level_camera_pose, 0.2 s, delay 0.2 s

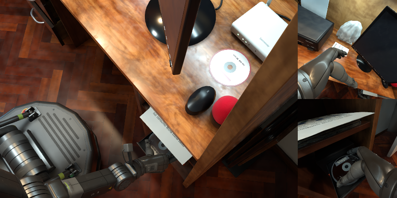R 0 1184 230, 20 69 70, 97 -6 -22, 96, tips 16 -13 123, 24 105 124, 8 106 125, -10 40 66, -22 39 60. L -276 619 653, 68 53 -50, -42 -27 -86, 96, tips 15 12 123, 21 -106 124, 4 -106 125, -13 -107 122, -28 -104 102. Camera 1658, -4 94 33, 100 4 0
R500796307520569570597494478096t500500500i500500500m500500500r500500500l500500500 L431655413568553450458473414096t500500500i500500500m500500500r500500500l500500500

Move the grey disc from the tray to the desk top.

R499798307520570569597494478090t498509501i500489501m499491500l501500500
